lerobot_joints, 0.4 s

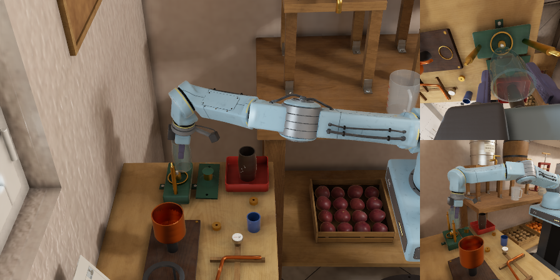R joints -12 76 -65 46 42 90 -62, 787 -74 164, 16 2 -99, 10 -99 -1, 57. Torso joints 582. Camera 544 1181 1224, 10 -78 -62, -100 -7 -6
{"j1.pos": -11.9, "j2.pos": 75.9, "j3.pos": -64.8, "j4.pos": 45.8, "j5.pos": 41.5, "j6.pos": 89.7, "j7.pos": -62.4, "grip.pos": 79, "t1.pos": 582.2}

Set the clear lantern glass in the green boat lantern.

{"j1.pos": -6.3, "j2.pos": 79.6, "j3.pos": -64.8, "j4.pos": 31.5, "j5.pos": 40.2, "j6.pos": 92.9, "j7.pos": -57.2, "grip.pos": 66, "t1.pos": 582.3}
